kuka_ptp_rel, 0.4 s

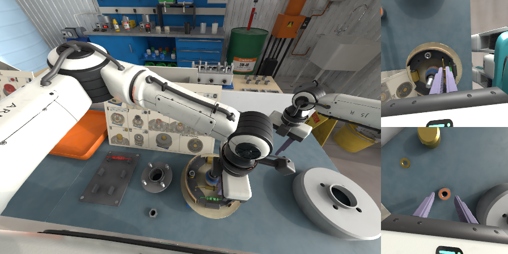R joints 92 50 -107 86 -88 75 -104, 512 -310 56, 0 0 -100, -64 -77 0, 64. L joints 98 -1 -99 107 96 -79 17, 289 -71 120, 0 1 -100, -100 0 0, 9. Torso joints 369. Base. Head 6 47. Camera 149 8 538, 68 7 -73, 11 -99 0

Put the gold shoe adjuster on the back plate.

L: PTP_REL {A1 -0.82, A2 -0.58, A3 -1.32, A4 -0.45, A5 -1.10, A6 1.04, A7 0.18}
L: GRIP(0.0)
